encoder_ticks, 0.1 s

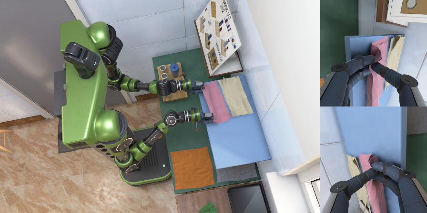R joints -28 -16 129 -58 -39 -128, 530 -109 380, 77 -5 -64, -64 5 -77, 0, tips 0 -3 141, 12 6 144, -12 7 144. L joints -30 -16 129 -54 -35 -132, 524 84 379, 77 -3 -64, 64 -2 77, 0, tips 0 4 141, 12 -6 144, -12 -7 145. Torso joints 758. Base. Camera 350 -612 1825, -6 40 -91, 98 -16 -13
1724,1870,3514,1383,1605,589,0,0,-3,141,12,6,144,-12,7,144,1708,1861,3520,1434,1645,547,0,0,4,141,12,-6,144,-12,-7,145,758,0,0,2048

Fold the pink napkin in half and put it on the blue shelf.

1714,1858,3510,1331,1616,635,0,0,11,133,12,-8,137,-12,-8,137,1698,1841,3512,1346,1671,633,0,0,-10,133,12,7,137,-12,8,137,758,0,0,2048
